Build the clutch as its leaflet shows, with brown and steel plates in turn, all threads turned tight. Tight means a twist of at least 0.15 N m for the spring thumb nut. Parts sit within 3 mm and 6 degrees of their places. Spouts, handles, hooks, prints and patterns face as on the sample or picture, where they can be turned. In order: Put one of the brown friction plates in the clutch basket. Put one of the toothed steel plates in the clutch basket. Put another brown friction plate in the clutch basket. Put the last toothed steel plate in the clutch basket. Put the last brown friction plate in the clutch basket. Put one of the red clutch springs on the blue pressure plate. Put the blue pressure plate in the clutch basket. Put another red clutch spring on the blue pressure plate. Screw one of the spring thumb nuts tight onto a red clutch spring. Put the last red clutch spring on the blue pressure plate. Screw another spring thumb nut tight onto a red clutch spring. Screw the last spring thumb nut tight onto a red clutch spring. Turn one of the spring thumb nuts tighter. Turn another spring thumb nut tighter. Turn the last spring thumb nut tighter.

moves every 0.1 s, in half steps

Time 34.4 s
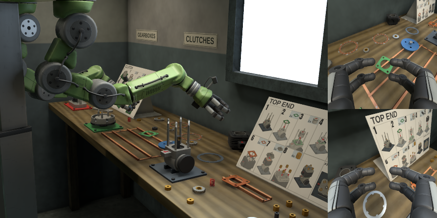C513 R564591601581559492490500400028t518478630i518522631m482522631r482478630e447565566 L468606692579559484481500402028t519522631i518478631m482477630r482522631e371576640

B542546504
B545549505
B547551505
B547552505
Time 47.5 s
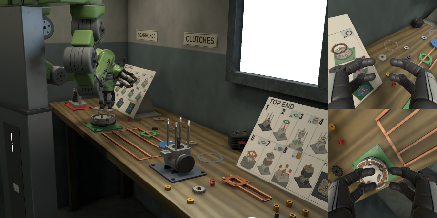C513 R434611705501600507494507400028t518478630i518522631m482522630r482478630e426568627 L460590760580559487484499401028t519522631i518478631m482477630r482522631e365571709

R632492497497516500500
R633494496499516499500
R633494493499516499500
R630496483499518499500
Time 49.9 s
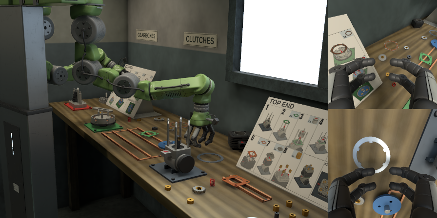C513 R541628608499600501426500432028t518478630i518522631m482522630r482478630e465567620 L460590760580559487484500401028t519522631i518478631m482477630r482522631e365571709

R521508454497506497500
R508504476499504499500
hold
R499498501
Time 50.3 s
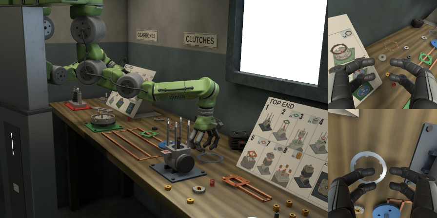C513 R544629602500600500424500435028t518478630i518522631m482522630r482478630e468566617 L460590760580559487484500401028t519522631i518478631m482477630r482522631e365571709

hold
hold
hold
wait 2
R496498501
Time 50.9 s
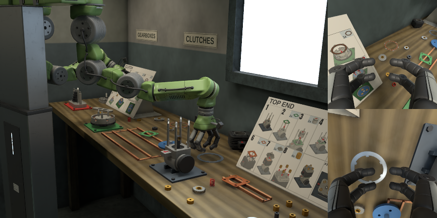C513 R544629602500600500424500435028t518478630i518522631m482522630r482478630e468566618 L460590760580559487484500401028t519522631i518478631m482477630r482522631e365571709

hold
hold
hold
R497516500
R496534501
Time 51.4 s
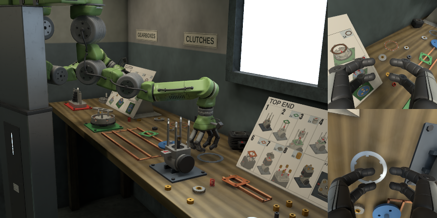C513 R544630602500600500424500435028t518478630i518522631m482522630r482478630e468567618 L460590760580559487484500401028t519522631i518478631m482477630r482522631e365571709

R496544501e500506503
R496542501e501508501
R496536501
R496526501
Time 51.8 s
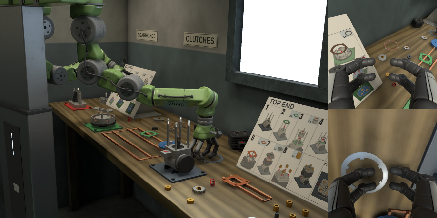C513 R544640603500600500424500435028t518478630i518522631m482522630r482478630e468569618 L460590760580559487484499401028t519522631i518478631m482477630r482522631e365571709

R499510501499500499500
hold
hold
Rr500499501
Rt500502501i500498501m500498501r500502501
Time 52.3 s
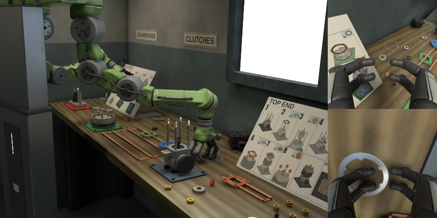C513 R544641603500600500424500435028t518478630i518522630m482522630r482479630e468570618 L460590760580559487484500401028t519522631i518478631m482477630r482522631e365571709

Rt500505501i500495501m500496501r500504501
Ri500495500m500495500
Ri500495500m500495500r500505500
Rt500503500i500495500m500495500r500505500
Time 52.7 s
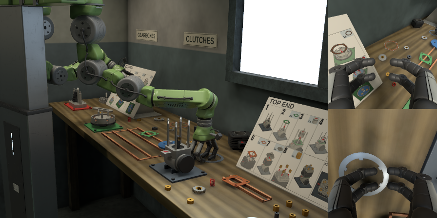C513 R544641603500600500424500435018t518483631i518517631m482517630r482483630e468570618 L460590760580559487484499401028t519522631i518478631m482477630r482522631e365571709

Ri500495500m500495500r500505500
Rt500503500i500495500m500495500r500505500
Rt500499500i500499500m500499500r500501500
Rt500501498i500496497m500496497r500505497
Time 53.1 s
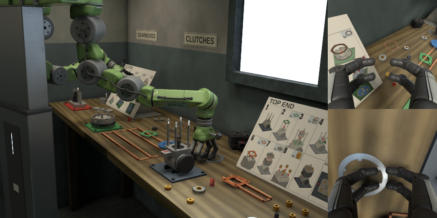C513 R544641603500600500424500435015t518484631i518514631m482515631r482485631e468570618 L460590760580559487484500401028t519522631i518478631m482477630r482522631e365571709

Rt500504496i500492495m500492495r500509495
Rt500506496i500490494m500490494r500511494
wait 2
R496492498
R497478500t501506497
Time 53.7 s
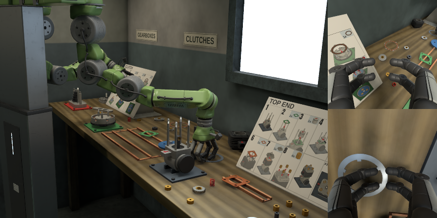C513 R544641603500600500424500435015t518484630i518514630m482515630r482485630e468570618 L460590760580559487484500401028t519522631i518478631m482477630r482522631e365571709

R499452501500498500500
R492436510
R477440540500494500500
R459458574500488500500
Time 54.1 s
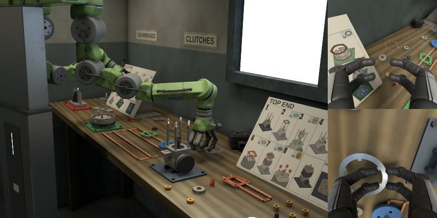C513 R542630606500600500426500433015t519484631i518514630m482515630r482485631e466567619 L460590760580559487484500401028t519522631i518478631m482477630r482522631e365571709

R447474599500482500500
R442482612501480501500
R439486617500480503500
R437488619500480503500
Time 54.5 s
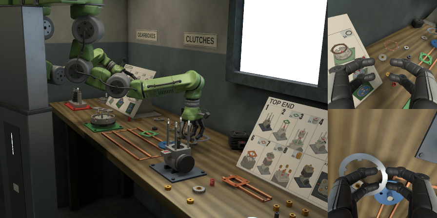C513 R531626628500600499435500424015t519484631i518514630m482515630r482485631e454569627 L460590760580559487484499401028t519522631i518478631m482477630r482522631e365571709

R439488617501480501500
R439488617501480501500
R437488619501480501500
R437488619501480501500
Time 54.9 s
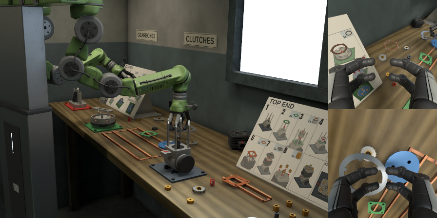C513 R519623652500600498447499415015t519484631i518514630m482515630r482485631e445569632 L460590760580559487484500401028t519522631i518478631m482477630r482522631e365571709

R439488617503480500500
R440488619503480500500
R437488616501482501500
R433486611501482501500
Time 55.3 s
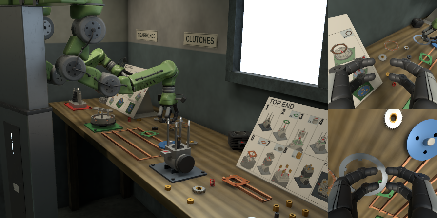C513 R506621676501600498459499409015t519484631i518514630m482515630r482485631e442569636 L460590760580559487484500401028t519522631i518478631m482477630r482522631e365571709

R425486602501484501500
R417484593503486500500
R405484580503490500500
R396482567501492501500
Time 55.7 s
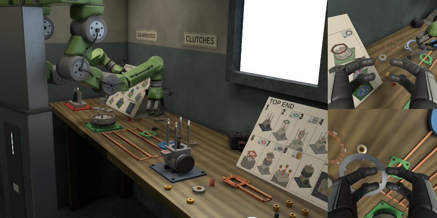C513 R490618695501600499468499405015t519484631i518514630m482515630r482485631e438569640 L460590760580559487484499401028t519522631i518478631m482477630r482522631e365571709

R387482556
R380482549
R376482545e473494494
R375480543501498501500e485492498 Le501506501
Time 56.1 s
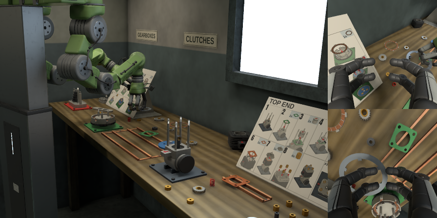C513 R466614706501600499470499405015t519484631i518514630m482515630r482485631e432568639 L460590760580559487484499401028t519522631i518478631m482477630r482522631e365571709

R375480543
R375482543
R377482543503498503500i501490495m501491495r501512493
R382484536501496501500
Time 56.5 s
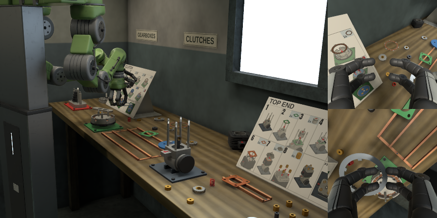C513 R441610715501600499471500404015t519484631i518514630m482515630r482485631e429567642 L460590760580559487484499401028t519522631i518478631m482477630r482522631e365572709

R397492514500488503500
R420500489500478503500
R448510463500470503500
R471516450501468501500
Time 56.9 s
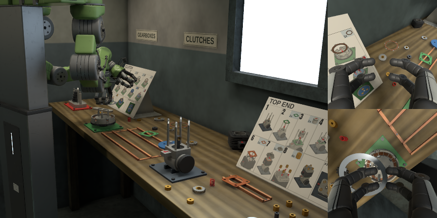C513 R424610715501600499485499401015t519484631i518514631m482515630r482485631e426568641 L460590760580559486484499401028t519522631i518478631m482477630r482522631e365572709

R488516451501470501500
R498512459501476501500
R500506476499488501500
hold
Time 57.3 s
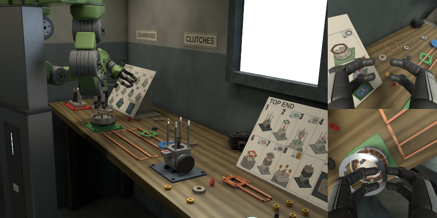C513 R423613707500600500501500400015t519484631i518514631m482515630r482485631e426569632 L460590760580559487484499401028t519522631i518478631m482477630r482522631e365571709

hold
hold
hold
hold
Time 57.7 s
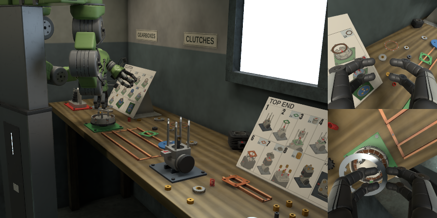C513 R423613707500600499501499400015t519484631i518514631m482515630r482485631e426569632 L460590760580559487484499401028t519522631i518478631m482477630r482522631e365572709

hold
R500500497i501490496m501491496r501512493
R500502497
hold
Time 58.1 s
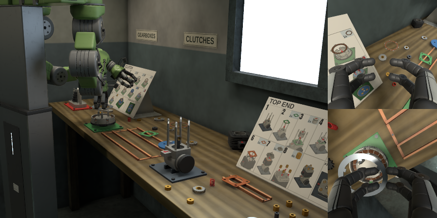C513 R423613706500600499501499400015t519484631i518515631m482515631r482485630e426569632 L460590760580559487484499401028t519522631i518478631m482477630r482522631e365571709

R500500497i501490494m501490495r501512493
R500498497
hold
R499502499
R500522497501502499500
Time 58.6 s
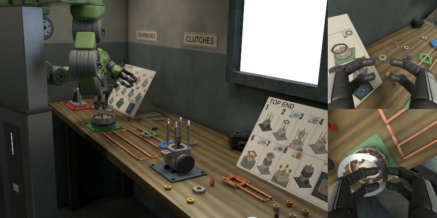C513 R423613706500600499501499400015t519484631i518515631m482515631r482485630e426569632 L460590760580559487484499401028t519522631i518478631m482477630r482522631e365571709

R500542497503504500500
R499546496503504500500i501489494m501490495r501511493
R499536496i501489494m501490495r501511493
R499528499i501489494m501490495r501511493
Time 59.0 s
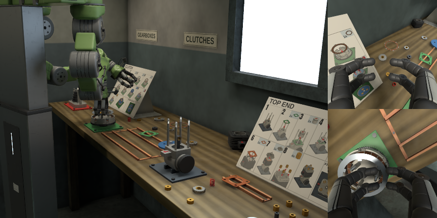C513 R423622706500600500499500400015t519484631i518515631m482515631r482485630e426574630 L460590760580559487484499401028t519522631i518478631m482477630r482522631e365571709

R499522499i501489494m501490495r501511494
R499514499i501489494m501490495r501511494
Ri501489494m501490495r501511494
Ri501489494m501490495r501511494
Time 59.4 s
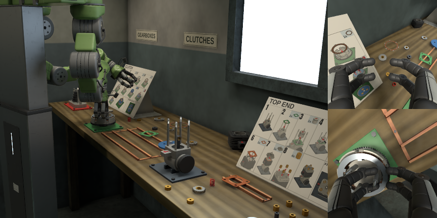C513 R423625706500600501499501400015t519484631i518515631m482515631r482485630e426575630 L460590760580559487484499401028t519522631i518478631m482477630r482522631e365571709

Ri501489494m501490495r501511494
Rt500505497i501492495m501492496r501509495
Rt500502499i500497499m500497499r500503499
Rt500499500i500501500m500501500r500499500
Rt500498500
Rt500497500i500503500m500503500r500498500
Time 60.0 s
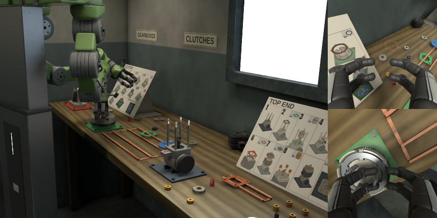C513 R423625706500600501499501400016t519483631i518515631m482515631r482485630e426575630 L460590760580559487484499401028t519522631i518478631m482477630r482522631e365571709

Rt500497500i500503500m500503500r500497500
Rt500494500i500507500m500506500r500494500
Rt500494501
Rt500494500r500496500
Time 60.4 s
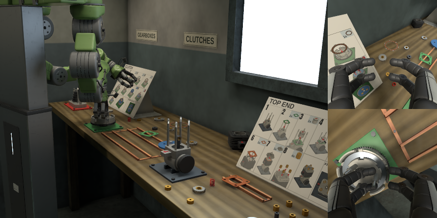C513 R423625706500600501499501400026t519479630i518521631m482520631r482481630e426575630 L460590760580559487484499401028t519522631i518478631m482477630r482522631e365571709

Rt500495500i500501499r500496500
hold
hold
Rt500496501r500497501
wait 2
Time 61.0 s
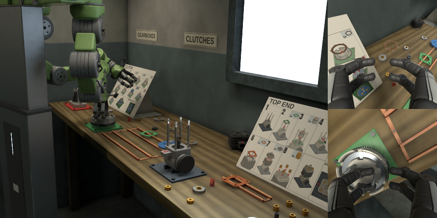C513 R423625706500600501499501400029t519477630i518522630m482522631r482478631e426576629 L460590760580559487484500401028t519522631i518478631m482477630r482522631e365571709

R501480504t499497502
R503460503
R504442502r500499500
R513434499t500503500r500501500
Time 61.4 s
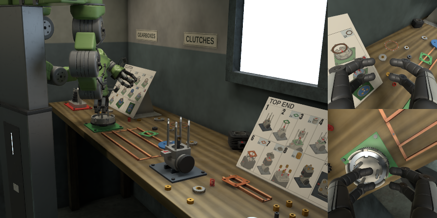C513 R423616707500600501499501400032t518474632i518522630m482522631r482476631e426572631 L460590761580559486484499401028t519522631i518478631m482477630r482522631e365572709

R547454504t501504499
R583486509
R611510513r500501500
R621518515
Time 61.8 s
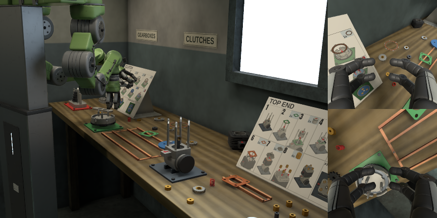C513 R441614709499600500499500400028t519478631i518522630m482522631r482477631e427569634 L460590760580559487484499401028t519522631i518478631m482477630r482522631e365572709

R622522516
R622524516500498497500
R624522515
R623522513
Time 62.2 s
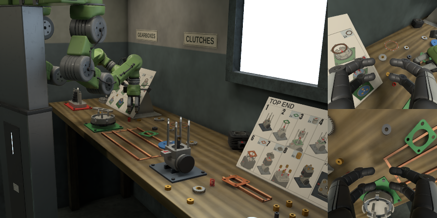C513 R467619712499600500500500400028t519478631i518522630m482522631r482478631e433569642 L460590760580559487484499401028t519522631i518478631m482477630r482522631e365572709

R624522515501498499500
R624522515
R624522515e563484549
R622522516502498496500
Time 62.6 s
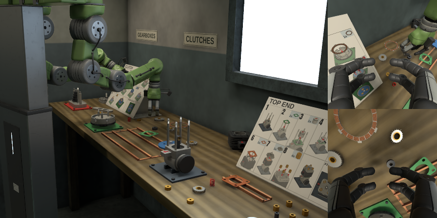C513 R492624715499600500501500400028t519478631i518522630m482522631r482478631e445568653 L460590760580559487484500401028t519522631i518478631m482477630r482522631e365571709

R620520516
R617520516
R601516514
R586514512
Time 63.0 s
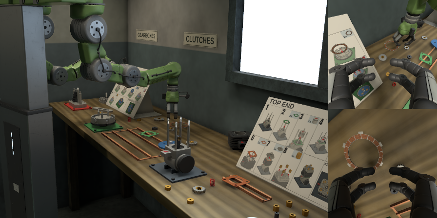C513 R515628718499600500501500400028t519478631i518522630m482522631r482478631e460563662 L460590760580559487484500401028t519522631i518478631m482477630r482522631e365571708

R563510508
R544506507501498499500
R520504504
hold
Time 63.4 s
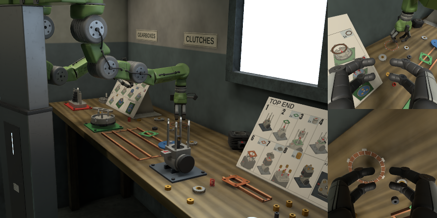C513 R523629719499600500502500400028t519478631i518522630m482522631r482478631e468560666 L460590760580559487484499401028t519522631i518478631m482477630r482522631e365571708

hold
hold
R499498499
hold
hold
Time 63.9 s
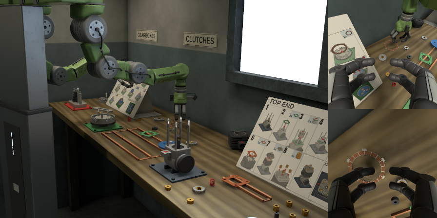C513 R523629720500600500502500400028t519478631i518522630m482522631r482478631e467560666 L460590760580559487484499401028t519522631i518478631m482477630r482522631e365571708

R499516501
R497536503
R496546501
R499542501500502497500
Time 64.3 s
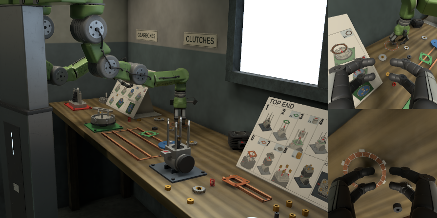C513 R523637720500600500502500400028t519478631i518522630m482522631r482478631e468561667 L460590760580559487484499401028t519522631i518478631m482477630r482522631e365571708

R499536501
R497524500
R497512497
hold
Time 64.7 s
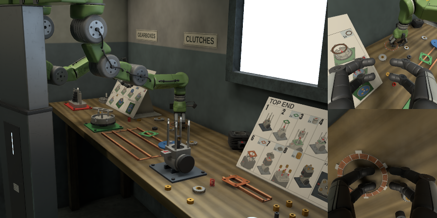C513 R523641720501600500501500400028t519478631i518522630m482522630r482478630e468563667 L460590760580559487484500401028t519522631i518478631m482477630r482522631e365571708

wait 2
Rt500502500i500497500m500498500r500503500
Rt500505500i500495500m500495500r500505500
hold
Ri500495500m500496500r500505500
